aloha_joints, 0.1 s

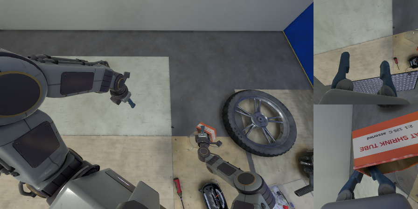R joints 69 20 25 74 -41 47 -7, 475 -162 254, 87 22 -44, -25 -57 -78, 0. L joints 156 2 -10 127 -2 -29 -9, 324 269 503, 0 0 -100, 0 -100 0, 72. Torso joints 9. Base. Camera 208 28 1026, 31 18 -93, 50 -86 0
[2.720, 0.035, -0.172, 2.219, -0.044, -0.501, -0.149, 1.00, 1.200, 0.348, 0.431, 1.296, -0.711, 0.812, -0.130, 0.01, 0.009, 0.000, 0.000, 0.000]

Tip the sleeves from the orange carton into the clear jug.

[2.717, 0.035, -0.172, 2.219, -0.044, -0.497, -0.150, 1.00, 1.011, 0.223, 0.286, 1.088, -1.073, 1.018, -0.355, 0.01, 0.010, 0.000, 0.000, 0.000]
